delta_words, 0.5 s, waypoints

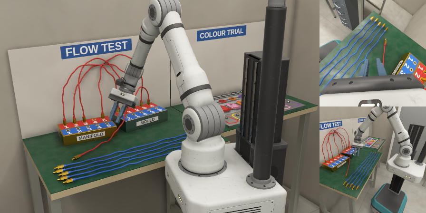R -201 588 1431, -38 82 -42, -91 -24 35, 21. Base. Camera 1532, -1 35 94, 100 2 0

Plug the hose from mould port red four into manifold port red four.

R left 138 down 89 near 55 tipnear 15 cw 15 tipright 7 B500500500
